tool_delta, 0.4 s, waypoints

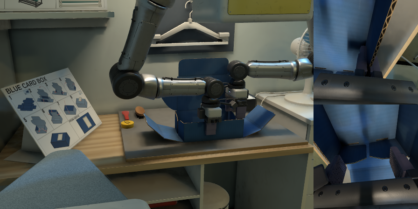R 316 378 1150, 0 100 0, -18 0 98, 90. L 199 425 1057, 0 100 -1, 16 -1 -99, 3. Base. Camera 479, 0 28 96, 100 2 0

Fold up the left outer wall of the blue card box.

R498496512500500500501 L500502500500500500540 B500500500
